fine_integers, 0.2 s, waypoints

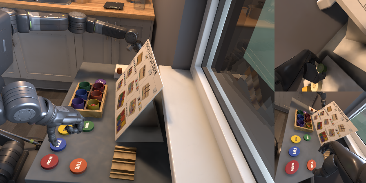R 442 -346 141, 0 0 -100, 64 77 0, 62, tips 15 8 124, 24 85 126, 6 85 126, -10 40 66, -21 39 59. L 749 263 30, 0 0 -100, -95 31 0, 17, tips 15 -24 125, 15 -67 126, 7 -44 68, -9 -41 60, -21 -40 55. Base. Camera 597 -821 641, 8 82 -56, 100 -5 8
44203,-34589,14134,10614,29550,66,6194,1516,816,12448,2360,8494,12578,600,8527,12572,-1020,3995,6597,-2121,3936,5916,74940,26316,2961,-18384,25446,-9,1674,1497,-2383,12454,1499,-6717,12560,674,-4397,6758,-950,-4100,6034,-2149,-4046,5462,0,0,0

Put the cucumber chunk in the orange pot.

44201,-34620,14136,10437,29626,21,6253,1525,739,12449,2357,8541,12574,596,8544,12574,-1026,3986,6595,-2158,3937,5851,74251,26253,5441,-18458,25425,24,202,1568,-2909,12382,1567,-6130,12431,667,-4393,6711,-1050,-4200,5834,-2128,-4060,5435,7,-76,8
